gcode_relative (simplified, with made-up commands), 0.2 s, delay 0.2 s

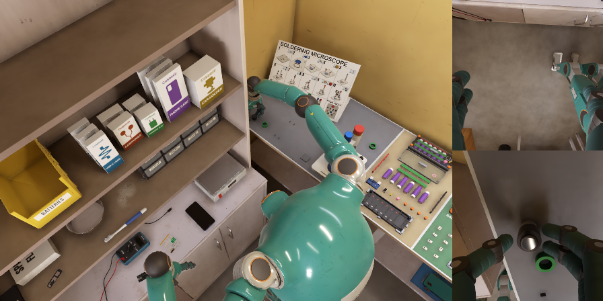R 615 -374 41, 0 1 -100, -15 -99 -1, 34, tips 0 -26 145, 12 25 146, -12 25 147. L 223 421 205, 0 0 -100, 0 -100 0, 126, tips 0 75 145, 12 -74 147, -12 -74 147. Base. Camera -127 375 1350, 44 -32 -84, -69 -72 -9

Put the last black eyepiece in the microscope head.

T1 G91 G1 X0.6 Y0.1 Z0.3 A0.0 B0.0 C0.0 S31.8
T1 M100 (thumb) 0.0 1.6 0.0
T1 M100 (index) 0.0 -2.1 0.0
T1 M100 (middle) 0.0 -3.1 0.0
